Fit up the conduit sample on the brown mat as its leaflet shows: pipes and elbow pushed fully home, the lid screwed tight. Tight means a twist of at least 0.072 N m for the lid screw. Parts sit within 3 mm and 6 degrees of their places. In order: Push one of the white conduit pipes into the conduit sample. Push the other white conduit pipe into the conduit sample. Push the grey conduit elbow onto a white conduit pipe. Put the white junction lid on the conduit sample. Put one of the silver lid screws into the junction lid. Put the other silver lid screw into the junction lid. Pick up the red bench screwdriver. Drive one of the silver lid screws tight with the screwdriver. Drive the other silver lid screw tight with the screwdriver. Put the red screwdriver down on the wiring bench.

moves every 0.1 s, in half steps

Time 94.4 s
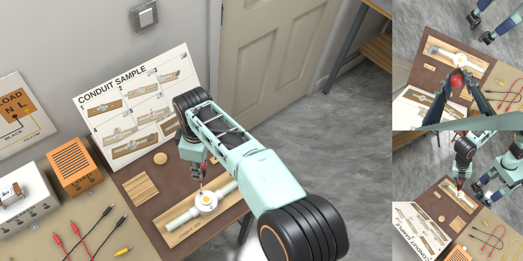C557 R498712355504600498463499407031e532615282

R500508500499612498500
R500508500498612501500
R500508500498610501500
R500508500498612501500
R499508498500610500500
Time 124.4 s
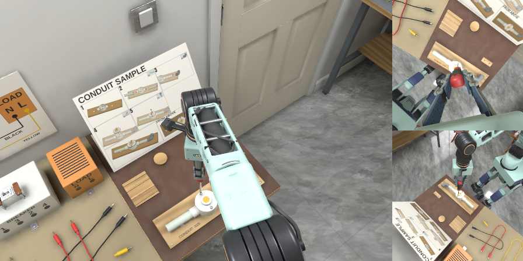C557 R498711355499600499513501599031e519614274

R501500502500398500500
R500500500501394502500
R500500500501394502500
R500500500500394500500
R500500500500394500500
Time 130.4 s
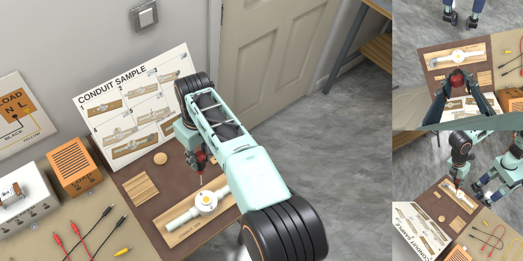C557 R497706360504600496428500430031e526616282

R498500523496414493500
R499500524495414491500
R497500525496418490500
R496504528497420488500
R495508529499420484500
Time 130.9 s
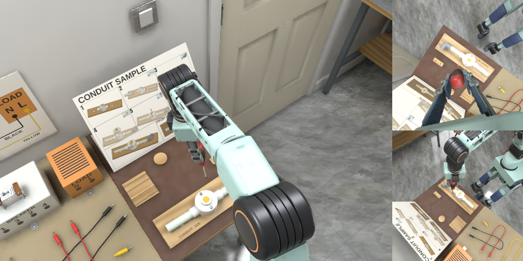C557 R497707367516599499499499400031e524621289

R496510531503424482500
R495512534506428480500
R495514538510432478500
R494520544515436474500
R493524546519442474500
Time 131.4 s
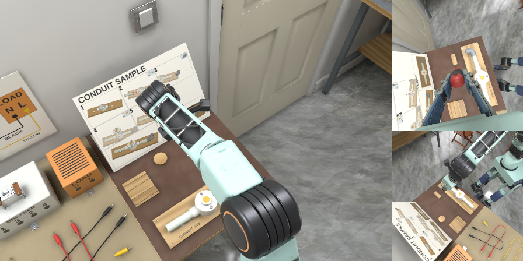C557 R495711378530593523560500420031e520623290

R496532550524450471500
R495540553531456471500
R494556555536462471500
R494568558537472472500
R493578554536482475500
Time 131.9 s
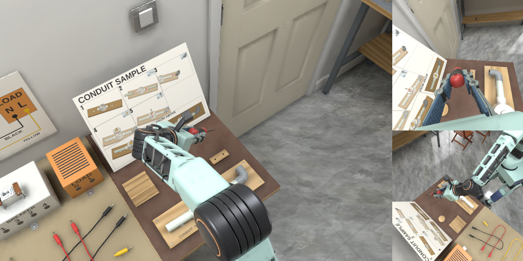C557 R494726393539570559584499446031e510626290

R493582546536488478500
R494574532527492486500
R497564518515498493500
R500556504
R498556497503500501500
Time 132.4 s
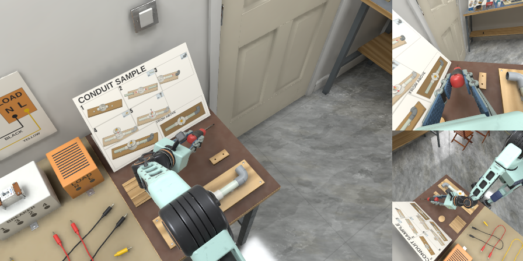C557 R492745398542556571586499450031e495641296

R495552489
R492554484
R491556482
R492554484
R491550485
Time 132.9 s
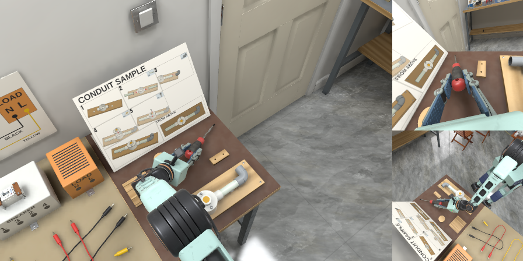C557 R491759394543555572586499450031e489649298

R491548485
R494538490
R498526497e499516510
hold
R500510500
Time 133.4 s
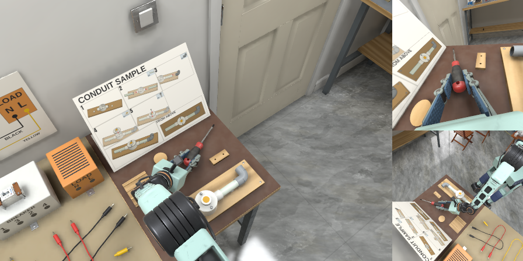C557 R489765392543555572586499450031e486655299

hold
hold
R500510500498500501520
hold
hold
hold
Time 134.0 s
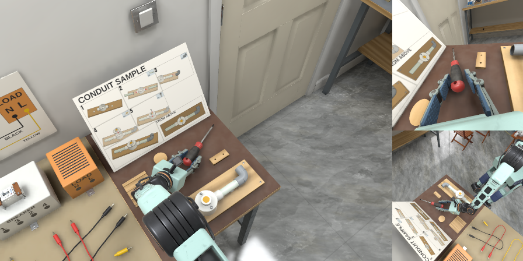C557 R489766392543555572586499450047e486655299

hold
hold
R501494502
R501480502
R499450498498500501540
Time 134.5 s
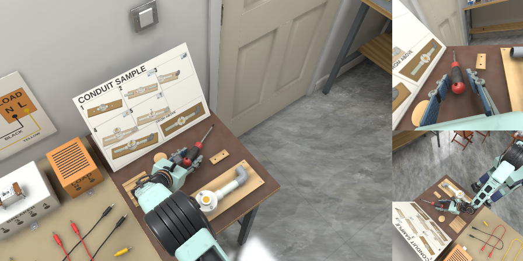C557 R489763393542555572586499450051e487654299

R497422492498500501540
R492406484500500500540
R486402473500500500540
R481408469500500500540
R484414470500502500540
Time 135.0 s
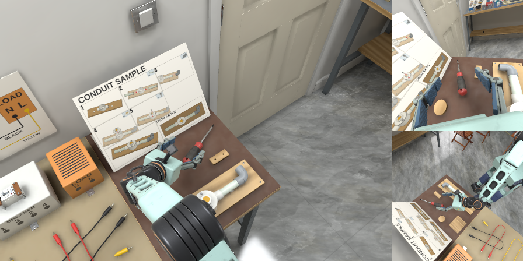C557 R486738387541556572587500450105e493636290

R487434475499502498527
R489456483
R495476491
hold
hold
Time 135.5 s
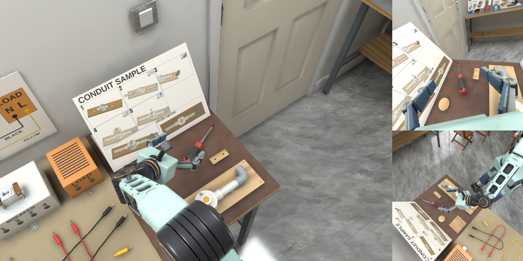C557 R484730383542556572587499450125e496630285

hold
hold
hold
hold
hold
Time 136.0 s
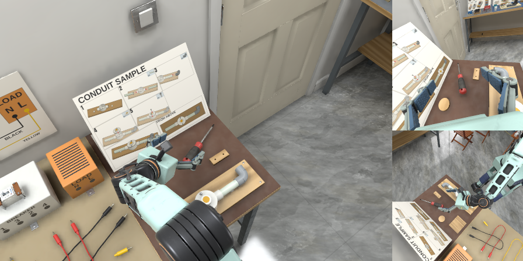C557 R484730383542556572587499450125e496630285

hold
hold
hold
hold
hold
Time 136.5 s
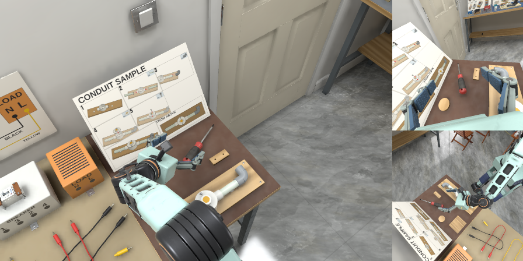C557 R484730383542556572586499450125e496630285

done
